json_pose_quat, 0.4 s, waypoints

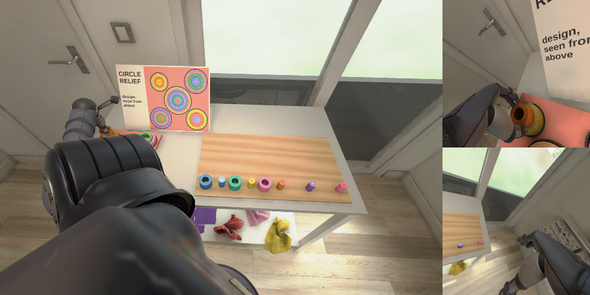R 498 -101 450, 0 0 -100, 100 0 0, 96, tips 15 -12 123, 21 106 124, 4 106 125, -13 107 122, -28 104 102. L 97 846 84, 0 1 -100, 3 -100 -1, 42, tips 15 -17 125, 24 -74 126, 7 -74 126, -10 -43 56, -22 -42 51. Base. Head 49 52. Camera 99 57 712, 40 47 -79, 75 -66 0
{"right": {"position": [0.498, -0.101, 0.450], "rotation": [0.000, 0.707, 0.707, 0.000], "gripper": 0.096, "thumb": [0.015, -0.012, 0.123], "index": [0.021, 0.106, 0.124], "middle": [0.004, 0.106, 0.125], "ring": [-0.013, 0.107, 0.122], "little": [-0.028, 0.104, 0.102]}, "left": {"position": [0.097, 0.846, 0.084], "rotation": [0.003, -1.000, -0.015, -0.002], "gripper": 0.042, "thumb": [0.015, -0.017, 0.125], "index": [0.024, -0.074, 0.126], "middle": [0.007, -0.074, 0.126], "ring": [-0.010, -0.043, 0.056], "little": [-0.022, -0.042, 0.051]}, "base": [0.000, 0.000, 0.000], "head": [0.856, 0.906]}

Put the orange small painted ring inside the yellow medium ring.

{"left": {"position": [0.096, 0.846, 0.064], "rotation": [0.003, -0.999, -0.046, -0.001], "gripper": 0.029, "thumb": [0.015, -0.019, 0.124], "index": [0.024, -0.073, 0.125], "middle": [0.007, -0.073, 0.125], "ring": [-0.010, -0.043, 0.055], "little": [-0.021, -0.041, 0.052]}}
